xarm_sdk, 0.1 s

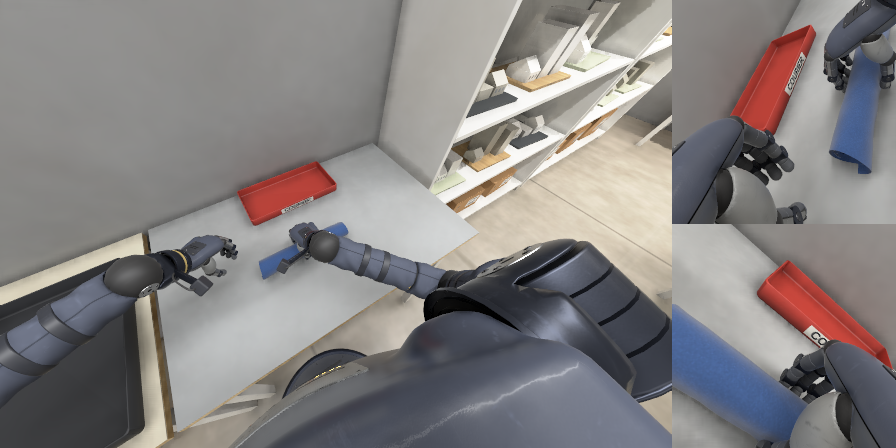R 487 -111 26, 15 1 -99, 98 10 15, 45, tips 16 12 125, 21 72 126, 4 71 126, -13 71 122, -28 70 109. L 485 91 113, 7 -7 -99, -71 70 -10, 30, tips 15 -24 124, 21 -70 126, 4 -69 125, -12 -70 122, -28 -72 109. Base. Head -29 54. Camera 114 -35 652, 52 -28 -81, -48 -88 0
right.set_servo_cartesian([486.6, -110.6, 26.2, 171.5, 0.0, 95.8])
right.set_gripper_position(399)
right.move_thumb(16.1, 11.5, 125.0)
right.move_index(20.9, 71.8, 126.1)
right.move_middle(4.1, 71.4, 125.9)
right.move_ring(-12.6, 70.8, 122.1)
right.move_little(-27.7, 69.9, 109.3)
left.set_servo_cartesian([484.6, 90.7, 113.0, -174.2, -0.1, -134.5])
left.set_gripper_position(268)
left.move_thumb(15.2, -24.0, 124.3)
left.move_index(20.9, -69.6, 125.6)
left.move_middle(4.1, -69.1, 125.1)
left.move_ring(-12.3, -69.6, 122.0)
left.move_little(-27.5, -71.6, 109.5)
base.move(0.0, 0.0, 0.0)
head.move(-28.6, 53.9)

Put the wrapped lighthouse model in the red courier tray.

right.set_servo_cartesian([485.7, -111.0, 24.5, 171.6, 0.1, 95.7])
right.set_gripper_position(262)
right.move_thumb(17.9, 47.6, 116.1)
right.move_index(20.9, 56.9, 121.3)
right.move_middle(4.1, 65.4, 123.2)
right.move_ring(-12.5, 67.2, 121.2)
right.move_little(-27.6, 70.0, 109.4)
left.set_servo_cartesian([484.8, 90.4, 113.0, -174.2, -0.1, -134.5])
left.move_thumb(15.2, -23.8, 124.2)
left.move_index(20.9, -69.7, 125.2)
left.move_middle(4.1, -69.0, 125.1)
left.move_little(-27.6, -71.9, 109.5)
base.move(0.1, 0.0, 0.0)
head.move(-28.7, 53.7)
